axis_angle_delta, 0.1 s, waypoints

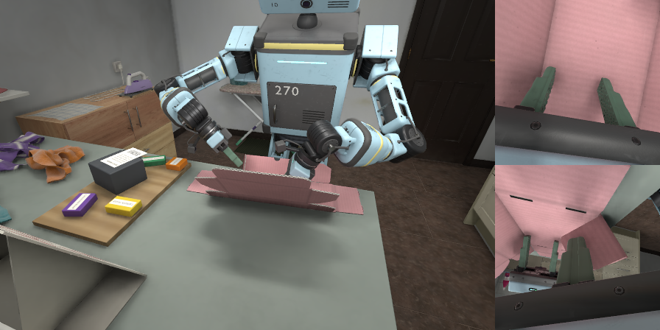R 443 -139 910, -5 67 -74, -87 -39 -29, 0. L 499 12 868, 5 -49 -87, -100 -8 0, 55. Base. Camera 1114 113 1305, -83 -27 -49, -31 95 -1

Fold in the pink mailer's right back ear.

right position: 1.0 -2.7 0.3; rotation: -0.11 0.44 -0.89 4.5
left position: -0.2 0.1 -1.9; rotation: 0.99 -0.02 -0.11 1.3; gripper: 5.5
base: 0.0 0.0 0.0
